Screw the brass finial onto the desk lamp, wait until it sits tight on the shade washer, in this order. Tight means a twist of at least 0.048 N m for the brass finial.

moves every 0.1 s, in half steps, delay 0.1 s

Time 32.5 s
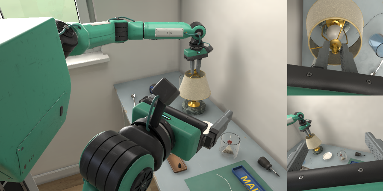C532 R523565342563512577577509436110e454642276 L558642522500600499414499449021e466579517

L496498498500390500500
L498498498500388500500
L498498498500388500500
L498496498502390500500
L496496498502388500500
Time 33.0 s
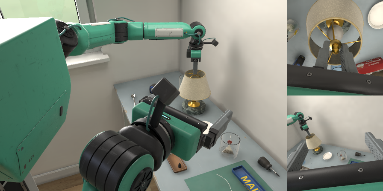C532 R523565342563512577577509436110e454642276 L558642522500600499501499400021e465579517

L496496498500388500500
L498496498500388500500
L498498498500388500500
L496498498500388500500
L496498500500388500500
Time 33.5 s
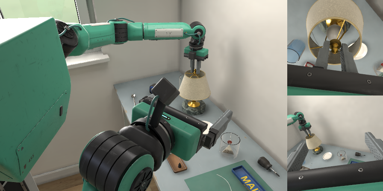C532 R523565342563512577577509436110e454642276 L558642522500600500587500451021e465580517

L498496500500390502500
L498496498500388502500
L498496498500386500500
L496496498500388500500
L496496498500390500500
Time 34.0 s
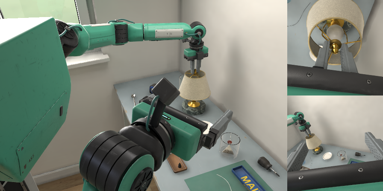C532 R523565342563512577577509436110e454642276 L559642522500600500586500551021e465581516

L496498498500388500500
L498498498500396500500
L498496498500434500500
L498496500500476500500
hold
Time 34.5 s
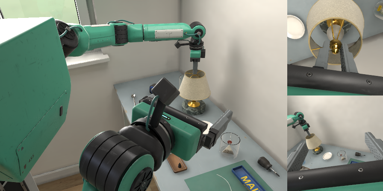C532 R523565342563512577577509436110e454642276 L558642522500600500522500598021e465582516

hold
L496496496500502500488
hold
L496498498500500500500
hold
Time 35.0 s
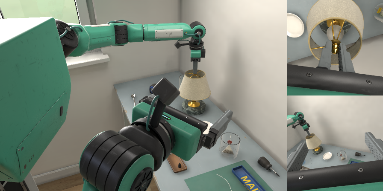C532 R523565342563512577577509437110e454642276 L558642522500600500522500598013e465582516

L496498498500508500500
L496498498500546500500
L498498498500588500500
L498498498500608500500
L498498498500612498500
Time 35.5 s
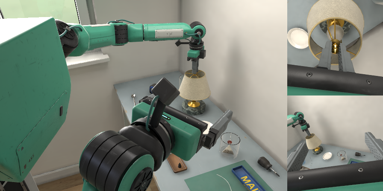C532 R523565342563512577577509436110e454642276 L558642522500600500569501572013e466581516

L496498498500612498500
L496498498500612498500
L496498498500610500500
L496498498500612500500
L496498498500612498500
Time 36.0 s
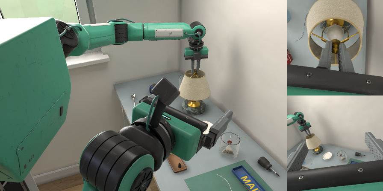C532 R523565342563512577577509436110e454642276 L558642522500600499597500476013e465580516

L496498498500612498500
L496498498502610500500
L496498498502610500500
L496498498500612500500
L496498498500612500500
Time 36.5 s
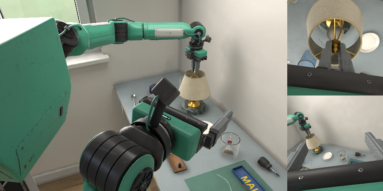C532 R523565342563512577577509436110e454642276 L559642522500600500528500404013e465579517

L496498498500612500500
L496498498500612500500
L496498498500612500500
L496498498500612500500
L496498498500612500500
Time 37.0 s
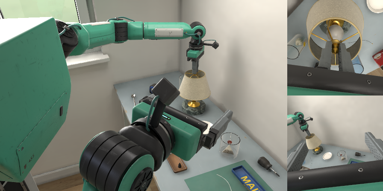C532 R523565342563512577577509436110e454642276 L558642522500600500431500428013e465578517

L496498498500612500500
L496498498500610500500
L496498498500612500500
L496498498500612500500
L496498498500612500500
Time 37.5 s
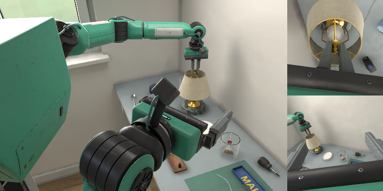C532 R523565342563512577577509437110e454642276 L558642522500600500403500523013e465578517

L496498498500612500500
L498498498500612500500
L498498498500612500500
L498498498500604500500
L498498498500566500500
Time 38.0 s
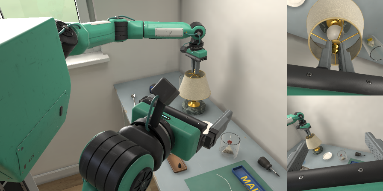C532 R523565342563512577577509437110e454642276 L558642522500600500470500595013e466577517

L498498498500524500500
hold
hold
L498498498500500498515
L498498498500500498508
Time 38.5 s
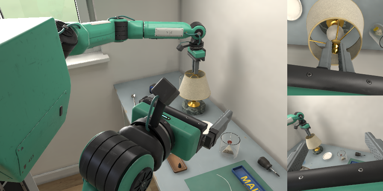C532 R523565342563512577577509437110e454642276 L558642522500600500481500598019e466577517

hold
L496496500
L496496500500492500500
L496496498500452500500
L498496498500410500500
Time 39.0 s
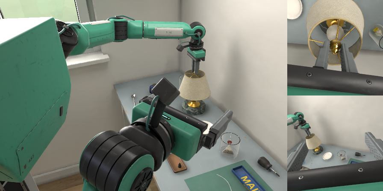C532 R523565342563512577577509436110e454642276 L558643522500600500466500594021e465577517

L498496498500392500500
L498498498500390500500
L496498500500388500500
L496496500498388500500
L496496498498388500500
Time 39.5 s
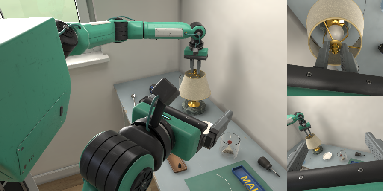C532 R523565342563512577577509436110e454642276 L558642522500600500402500520021e465578517

L498496498500388500500
L498496498500390500500
L498496498500390500500
L498498498500388500500
L496498498500386500500
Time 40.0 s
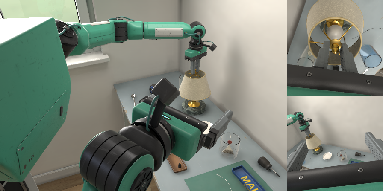C532 R523565342563512577577509436110e454642276 L559642522500600500434500425021e465579517

L496498498500388500500
L498496498500388500500
L498496498500388500500
L498496498500388500500
L498498498500388500500
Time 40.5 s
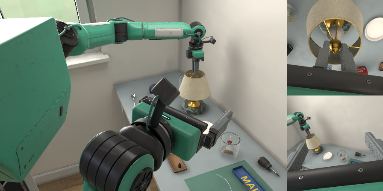C532 R523565342563512577577509436110e454642276 L558642522500600500532500405021e465579517

L496498498500388502500
L496496498500390502500
L498496498500388500500
L498498500500388500500
L496498500500390500500
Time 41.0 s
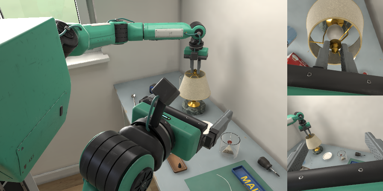C532 R523565342563512577577509436110e454642276 L558642522500600500598500481021e465580516

L496496498500390500500
L498494498500388500500
L498496498500388502500
L496498498500388502500
L496498498500388500500
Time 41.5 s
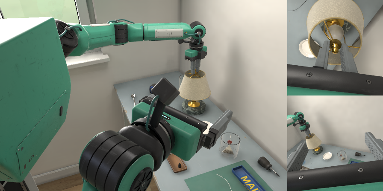C532 R523565342563512577577509436110e454642276 L558642522500600500566501575021e465581516

L496496498500396500500
L498496500500436500500
L498496500500476500500
hold
hold
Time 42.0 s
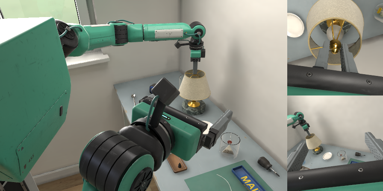C532 R523565342563512577577509436110e454642276 L558642522500600499522501598021e465582516

L498498498500500500489
hold
hold
hold
L496496498500508500500
L496496498500548498497
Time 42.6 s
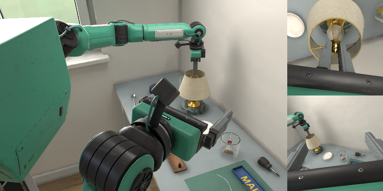C532 R523565342563512577577509436110e454642276 L558642522500600499522501598013e465582516

L496496498500588498497
L496496498502606500506
L496496498502612500500
L498496498500612498500
L496496498500612498500
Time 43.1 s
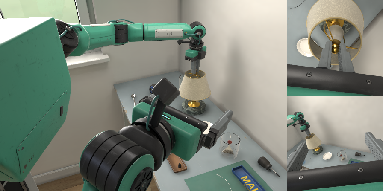C532 R523565342563512577577509436110e454642276 L558642522500600500588500547013e465581516

L496496498500612500500
L496496498500612500500
L496496498500612500500
L496496498500612498500
L496496498500610498500
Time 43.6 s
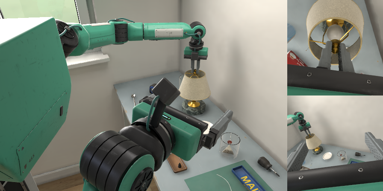C532 R523565342563512577577509436110e454642276 L559642522500600500585500447013e465580517

L496498498500612500500
L496498498500612500500
L496498498500612500500
L496498498500612498500
L496498498500612498500
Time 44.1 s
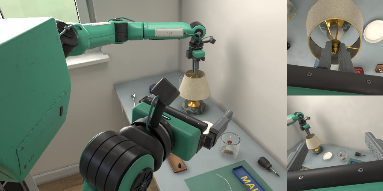C532 R523565342563512577577509436110e454642276 L559642522500600500497500400013e465579517

L496498498500612500500
L496498498500612500500
L496498498500612500500
L496498498500612500500
L496498498500612500500
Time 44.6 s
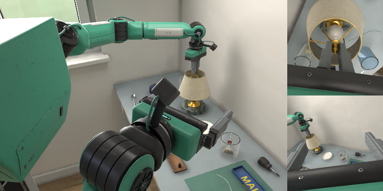C532 R523565342563512577577509436110e454642276 L558642522500600500412500453013e465578517

L496498498500612500500
L496498498500612500500
L496498498500612498500
L498498498500612498500
L496498498500612500500
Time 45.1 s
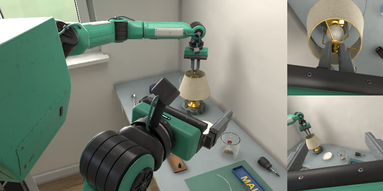C532 R523565342563512577577509437110e454642276 L558642522501600500415501553013e465577517

L498498498500612500500
L498498498500604500500
L498498498502566500500
hold
hold
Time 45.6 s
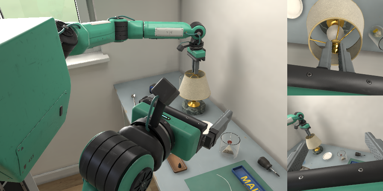C532 R523565342563512577577509437110e454642276 L558643522500600500480500598013e466577517

hold
L498496498500500498515
L498496498500500498508
L496498500500500500500
L496498500
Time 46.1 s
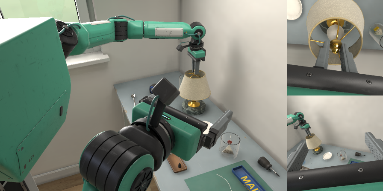C532 R523565342563512577577509436110e454642276 L558643522500600500480500598021e466577517

L496496498500474500500
L498496498500430500500
L498496500500400500500
L498498498500390500500
L496498498500388500500
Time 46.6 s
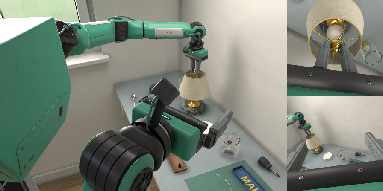C532 R523565342563512577577509436110e454642276 L559643522500600500425500566021e466578517

L496498498500388500500
L498496498500388500500
L498496498500388500500
L498496498500390500500
L498496498500388500500
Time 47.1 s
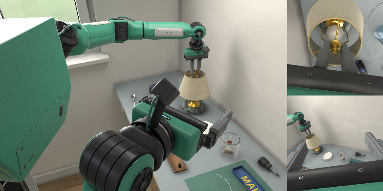C532 R523565342563512577577509436110e454642276 L558642522500600500405500468021e466578517

L498498498500388500500
L496498498500388500500
L496498498500388500500
L496496498500388500500
L498496498500388500500
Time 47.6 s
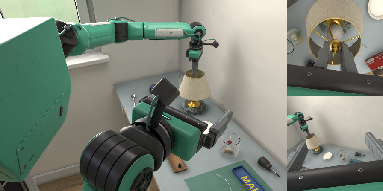C532 R523565342563512577577509436110e454642276 L558643522500600499481499402021e465579517

L498496498500388500500
L498498498500390500500
L496498498502388500500
L496498498500388502500
L498496500500388500500
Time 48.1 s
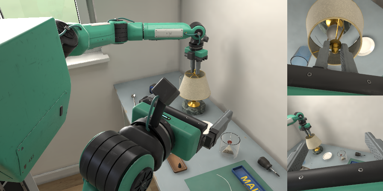C532 R523565342563512577577509436110e454642276 L558643522500600499575500434021e465580517

L498496500500388500500
L496498498500388500500
L496498498500388502500
L498496498500388502500
L498496498500390500500
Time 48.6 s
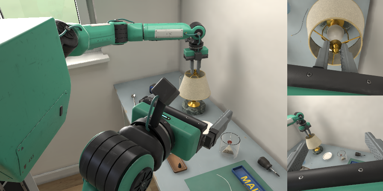C532 R523565342563512577577509436110e454642276 L558642522500600499595500532021e465581516

L496498498500390500500
L496496500500388500500
L498496500500388500500
L498498498500412500500
L498498498500458500500
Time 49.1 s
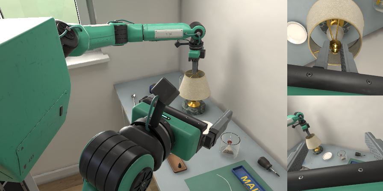C532 R523565342563512577577509436110e454642276 L558643522500600500527500596021e465582516

hold
hold
L496496498500500500500
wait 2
L498498498500500500489
hold
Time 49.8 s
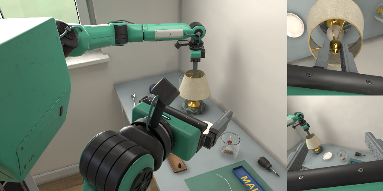C532 R523565342563512577577509436110e454642276 L558643522500600500522500598014e465582516

hold
hold
L498498498500526500497
L498498498500570500497
L498498498500600498497
L498498498500610498506
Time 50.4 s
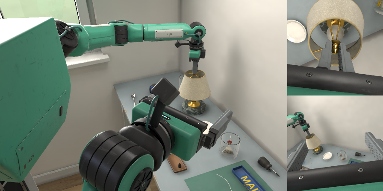C532 R523565342563512577577509437110e454642276 L558643522500600499553501585014e465582516

L496498498500612500500
L496498498500612500500
L496498498500612498500
L496498498500610498500
L496498498500612498500
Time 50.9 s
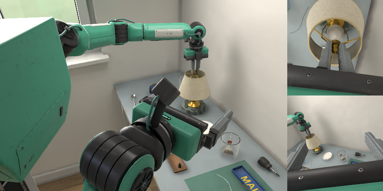C532 R523565342563512577577509436110e454642276 L558643522500600499600500497013e465580517

L496498498500614500500
L496498498502612500500
L496498498502610500500
L496498498500610500500
L496498498500612500500
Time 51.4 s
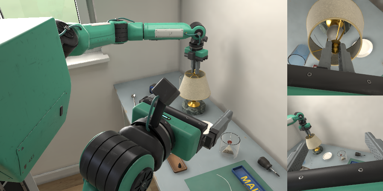C532 R523565342563512577577509436110e454642276 L559643522500600500548500412013e465579517

L496498498500612500500
L496498498500612500500
L496498498500612500500
L496498498500612500500
L496498498498610500500
